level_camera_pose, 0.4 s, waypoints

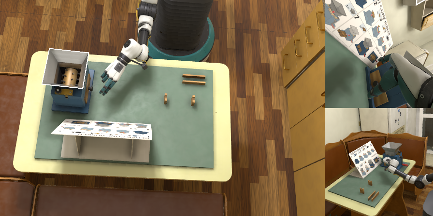R -139 1710 735, -56 76 -33, -22 -52 -83, 96, tips 15 -12 123, 24 105 124, 6 106 125, -10 40 66, -22 39 59. Base. Camera 1817, 7 94 34, 100 -8 0
R465928434444576467478448417096t500500500i500500500m500500500r500500500l500500500 B500500500

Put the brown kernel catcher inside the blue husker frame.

R466921436452575453507450414096i500501500l500501499
